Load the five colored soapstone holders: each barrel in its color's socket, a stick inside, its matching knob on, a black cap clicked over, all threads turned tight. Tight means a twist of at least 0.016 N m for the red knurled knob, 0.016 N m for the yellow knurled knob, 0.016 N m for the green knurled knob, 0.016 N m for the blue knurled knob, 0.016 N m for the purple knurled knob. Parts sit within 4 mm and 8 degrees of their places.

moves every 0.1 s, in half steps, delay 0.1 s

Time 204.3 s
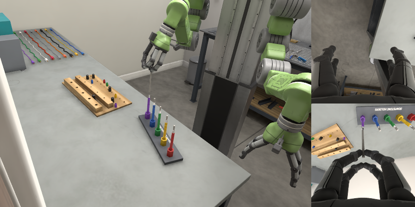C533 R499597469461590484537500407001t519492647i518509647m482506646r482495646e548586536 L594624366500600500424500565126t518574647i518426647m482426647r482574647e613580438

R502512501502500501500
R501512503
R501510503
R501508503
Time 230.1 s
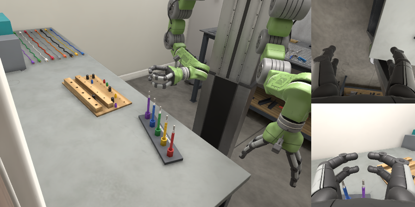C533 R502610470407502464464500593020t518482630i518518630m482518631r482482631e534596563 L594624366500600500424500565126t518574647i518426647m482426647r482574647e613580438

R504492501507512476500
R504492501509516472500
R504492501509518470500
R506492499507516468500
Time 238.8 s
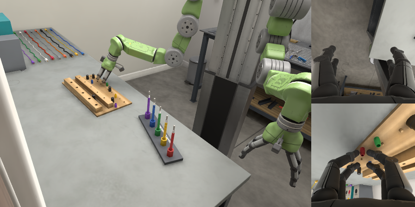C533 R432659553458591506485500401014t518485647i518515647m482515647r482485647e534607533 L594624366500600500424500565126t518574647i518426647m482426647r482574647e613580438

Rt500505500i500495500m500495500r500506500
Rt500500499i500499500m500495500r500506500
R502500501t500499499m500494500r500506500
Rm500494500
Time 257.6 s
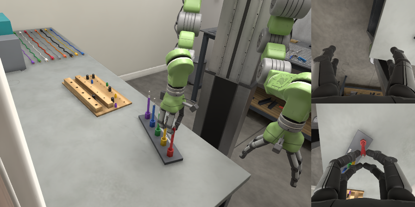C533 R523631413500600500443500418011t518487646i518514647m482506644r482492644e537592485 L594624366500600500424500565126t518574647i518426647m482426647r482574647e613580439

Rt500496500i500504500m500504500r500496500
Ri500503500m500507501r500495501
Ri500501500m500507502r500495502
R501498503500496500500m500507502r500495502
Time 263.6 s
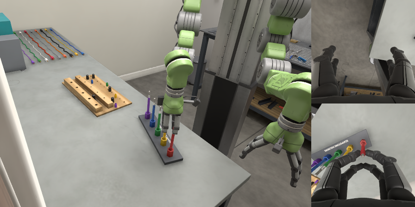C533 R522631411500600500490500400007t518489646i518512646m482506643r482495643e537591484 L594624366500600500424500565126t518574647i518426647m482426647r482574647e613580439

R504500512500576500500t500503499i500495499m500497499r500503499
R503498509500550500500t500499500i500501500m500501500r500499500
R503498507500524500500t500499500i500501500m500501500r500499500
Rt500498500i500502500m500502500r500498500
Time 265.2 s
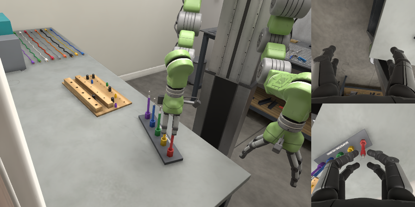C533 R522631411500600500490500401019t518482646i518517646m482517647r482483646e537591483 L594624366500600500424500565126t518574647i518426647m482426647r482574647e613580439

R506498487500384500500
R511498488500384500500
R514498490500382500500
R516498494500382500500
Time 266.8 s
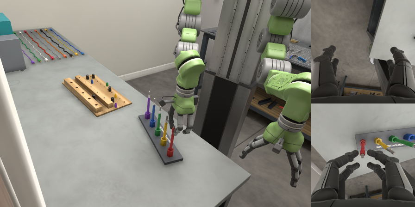C533 R531631412500600499461501592019t518482646i518517646m482518646r482483646e541586487 L594624366500600500424500565126t518574647i518426647m482426647r482574647e613580438

R487498515500390500500
R487498513502402501500t500502500i500498500m500498500r500502500
R490498508502424501500t500504500i500496500m500496500r500504500
R494498505500450500500i500496500m500496500
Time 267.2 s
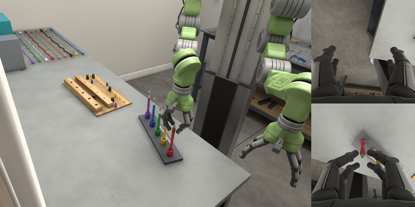C533 R528631415500600500410500545019t518483646i518517646m482518646r482483646e540584490 L594624366500600500424500565126t518574647i518426647m482426647r482574647e613580438

R497500505498476499500t500504500i500495500m500495500r500504500
R498500503500492500500t500501500i500498500m500498500r500502500
Rt500505498i500491497m500492497r500508497
Rt500510495i500485493m500486493r500515493
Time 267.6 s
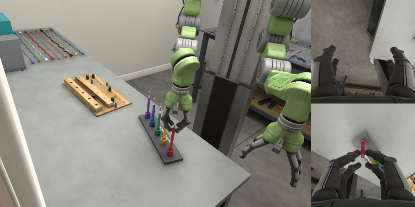C533 R527631415500600500402500522011t518486646i518513647m482513646r482488646e540583490 L594624366500600500424500565126t518574647i518426647m482426647r482574647e613580438

Rt500513494i500481491m500483492r500517492
R501498503i500483492
R501498503500504500500t500513495i500482492m500488495
R503498502498520499500
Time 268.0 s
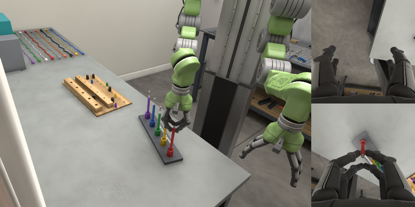C533 R527631415500600500403500522007t518488645i518511646m482506643r482495643e540583490 L594624366500600500424500565126t518574647i518426647m482426647r482574647e613580438

R506498502498542499500t500512495
R510500500500570500500
R512498493500594500500
R512498489500608500500
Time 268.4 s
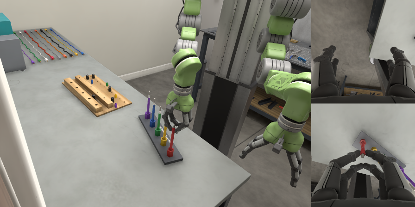C533 R529631414500600500419500559007t518488646i518511646m482506644r482494643e540584489 L594624366500600500424500565126t518574647i518426647m482426647r482574647e613580438

R511498488500614500500
R506498487499616502500
R502498487499618502500
R497498486498616499500
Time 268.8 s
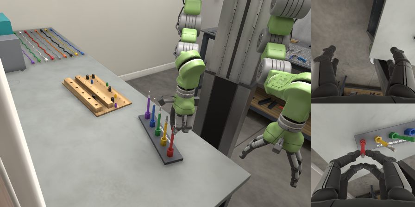C533 R531631411500600500482500598007t518488646i518511646m482506644r482494643e541586486 L594624366500600500424500565126t518574647i518426647m482426647r482574647e613580438

R495498487498616499500
R492498487500618500500
R488498489500618500500
R485498494498618499500
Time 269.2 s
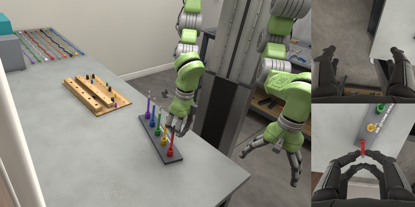C533 R530631407500600500573500569007t518488646i518511646m482506644r482494643e540587482 L594624366500600500424500565126t518574647i518426647m482426647r482574647e613580439

R482498498498616499500
R481498499500616500500
R482498505500618500500
R483498508500618500500
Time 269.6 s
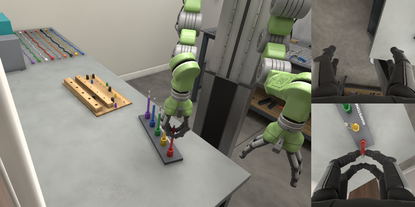C533 R526631406500600500599500487007t518488646i518511646m482506644r482494643e538587480 L594624366500600500424500565126t518574647i518426647m482426647r482574647e613580439

R485498511500616500500
R487498515500616500500
R490498518500616500500
R494498520500616500500
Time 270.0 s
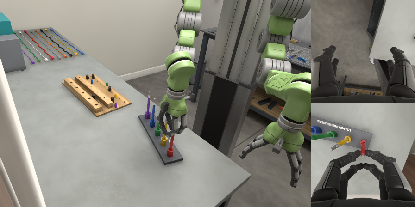C533 R523631408500600500553500415007t518488646i518511646m482506644r482494643e537589481 L594624366500600500424500565126t518574647i518426647m482426647r482574647e613580439

R495498521499616502500
R501498520500610500500
R503498517498600499500t500509496i500487494m500492496r500508496
R503498514500576500500t500503499i500495498m500497499r500503499
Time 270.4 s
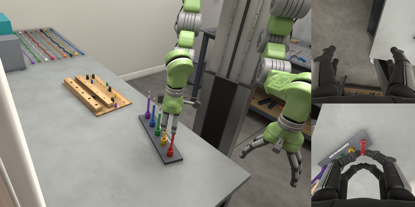C533 R522631411500600500480500402007t518488646i518511646m482506644r482494643e537591484 L594624366500600500424500565126t518574647i518426647m482426647r482574647e613580439

R503498509500550500500t500499500i500501500m500501500r500499500
R503500507500524500500t500499500i500501500m500501500r500499500
R501498506500508500500t500498500i500502500m500502500r500498500
Rt500498500i500502500m500502500r500498500
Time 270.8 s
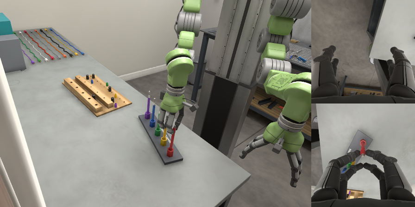C533 R523631413500600500442500418011t518487646i518514646m482507644r482493644e537593485 L594624366500600500424500565126t518574647i518426647m482426647r482574647e613580439

Rt500497500i500502500m500503500r500497500
R501500503t500498500i500502500m500505501r500496501
Ri500502500m500506502r500494502
Rt500499500i500502500m500506502r500494502
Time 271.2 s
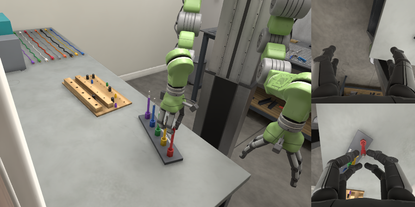C533 R523631413500600500442500418016t518484646i518516646m482511644r482489644e537593485 L594624366500600500424500565126t518574647i518426647m482426647r482574647e613580439

R499498502500496500500m500505501r500495501
R497498501500480500500m500504501r500496501
R497498498500458500500
R495498494500430500500
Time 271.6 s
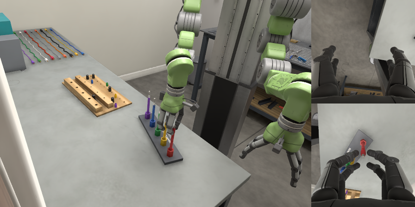C533 R523631413500600500451500413018t518483646i518517646m482517646r482484646e537592485 L594624366500600500424500565126t518574647i518426647m482426647r482574647e613580439

R495498489500406500500t500499500
R500498486500392500500
R503498485500386500500
R506496487500384500500
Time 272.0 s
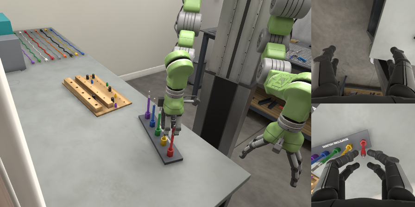C533 R522631410500600500511500401019t518482646i518517646m482517646r482483646e537590483 L594624366500600500424500565126t518574647i518426647m482426647r482574647e613580439

R511498488498384499500
R513498492500384500500
R516498494500384500500
R517498497500382500500
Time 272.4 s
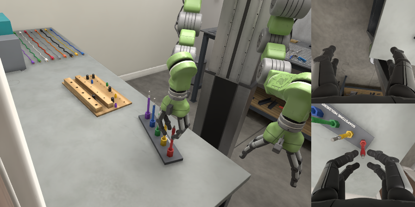C533 R525631407500600500589500455019t518482646i518517646m482518646r482483646e537588481 L594624366500600500424500565126t518574647i518426647m482426647r482574647e613580439

R518498502500382500500
R517498507500384500500
R516500509500384500500
R515500513500384500500
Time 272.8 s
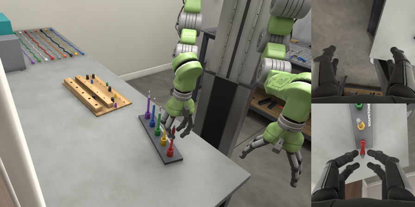C533 R528631406500600500595500530019t518482646i518517646m482518646r482483646e539586481 L594624366500600500424500565126t518574647i518426647m482426647r482574647e613580439

R513498516500382500500
R509498518500382500500
R505498521500384500500
R501498520500384500500e500502517
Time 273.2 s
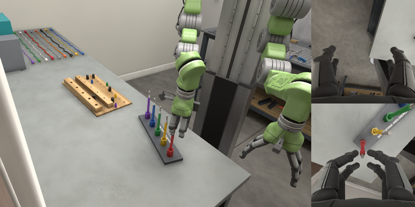C533 R531631409500600500537500593019t518482646i518517646m482518646r482483646e540586484 L594624366500600500424500565126t518574647i518426647m482426647r482574647e613580439

R498498521500382500500e500502514
R494498520500384500500
R489500519500384500500
R487500515500390500500
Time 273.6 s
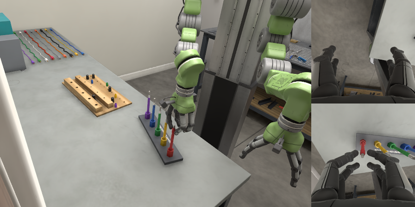C533 R530631413500600500451500587019t518482646i518517646m482518646r482483646e541586488 L594624366500600500424500565126t518574647i518426647m482426647r482574647e613580438

R488500511500402500500t500502500i500498500m500498500r500502500
R490498508500424500500t500504500i500496500m500495500r500504500
R494498505500450500500
R497500505500476500500t500504500i500496500m500495500r500504500
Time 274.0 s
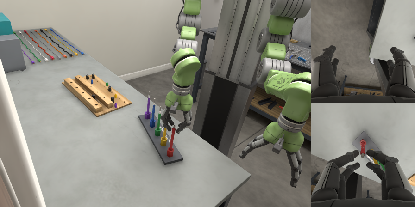C533 R528631415500600499404500529015t518485646i518515646m482515647r482485646e540584490 L594624366500600500424500565126t518574647i518426647m482426647r482574647e613580438

R498498503500492500500t501500500i500499500m500499500r500500501
Rt500504499i500493498m500493498r500506498
R501498503t500509496i500486494m500487494r500513494
Rt500514494i500480491m500481491r500519491
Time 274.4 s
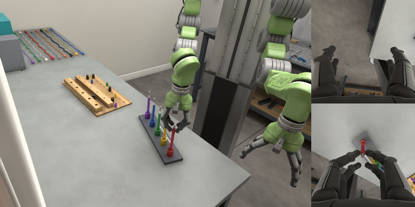C533 R527631415500600500402500522010t518487646i518512646m482510646r482489646e540583490 L594624366500600500424500565126t518574647i518426647m482426647r482574647e613580438

hold
hold
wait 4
R503498502500520500500
R506498502500544500500
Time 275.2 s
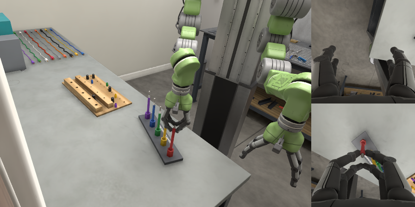C533 R528631415500600500403500524007t519488646i518511646m482505643r482494643e540584490 L594624366500600500424500565126t518574647i518426647m482426647r482574647e613580439

R509498497500570500500t500514494i500481491m500487493r500514493
R512498493500594500500
R511498491500608500500
R510498490499614502500
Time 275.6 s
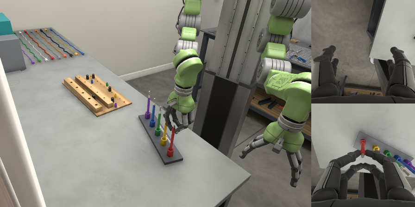C533 R530631414500600500433500574007t519488646i518511646m482505643r482494643e540585489 L594624366500600500424500565126t518574647i518426647m482426647r482574647e613580439

R506498487499616502500
R503498485498616499500
R499498484498618499500
R495498487500618500500
